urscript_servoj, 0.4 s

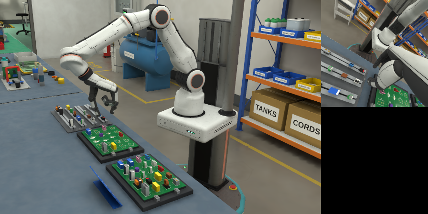R joints 22 27 91 -44 125 135, 457 -183 72, -2 2 -100, -93 36 2, 26, tips 21 34 177, 22 99 178, 9 62 105, -14 57 94, -30 56 85. Torso joints 360. Base. Camera 1356 882 605, -72 -60 -35, -64 76 3
servoj([0.3881, 0.4665, 1.5945, -0.7614, 2.1780, 2.3594])
rq_move(207)
set_thumb([0.021, 0.034, 0.177])
set_index([0.022, 0.099, 0.178])
set_middle([0.009, 0.062, 0.105])
set_ring([-0.014, 0.057, 0.094])
set_little([-0.030, 0.056, 0.085])
set_torso([0.360])
set_base([0.000, 0.000, 0.0000])

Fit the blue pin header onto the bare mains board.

servoj([0.5182, 0.4887, 1.5755, -0.8476, 2.1614, 2.2619])
set_thumb([0.021, 0.033, 0.176])
set_little([-0.030, 0.056, 0.084])
set_base([0.000, 0.000, -0.0002])
